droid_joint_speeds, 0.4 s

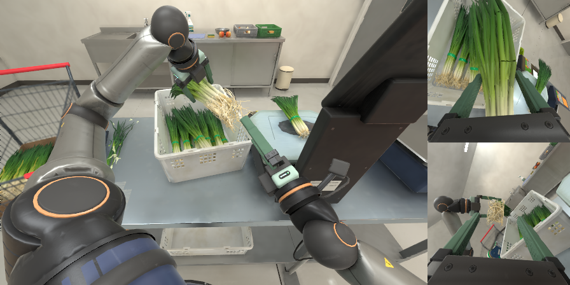R joints 62 12 -81 116 -18 -34 -43, 380 208 312, 42 90 15, 51 -9 -86, 80. L joints 61 74 -24 117 63 -108 -70, 443 441 321, 56 29 -78, 83 -15 53, 70. Torso joints 373. Camera 101 58 551, 54 52 -66, 69 -72 0

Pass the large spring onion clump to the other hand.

[0.05, -0.16, 0.01, -0.19, 0.02, 0.03, 0.00, 0.00, 0.00, 0.00, 0.00, 0.00, 0.00, 0.00, 0.00, 0.25, 0.000]
